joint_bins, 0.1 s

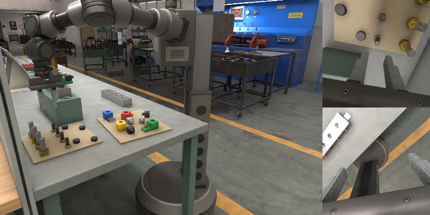R joints 127 33 -85 142 -79 38 -156, 335 -194 1163, 0 0 -100, 0 -100 0, 110. L joints 105 40 -123 75 -71 17 -115, 592 421 964, 0 0 -100, 86 51 0, 28. Torso joints 761. Base. Camera 269 1306 1253, -12 -94 -33, -99 13 0

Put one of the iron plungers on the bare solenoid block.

128 128 128 128 128 128 128 255 124 127 129 126 129 127 136 65 128 128 128 128
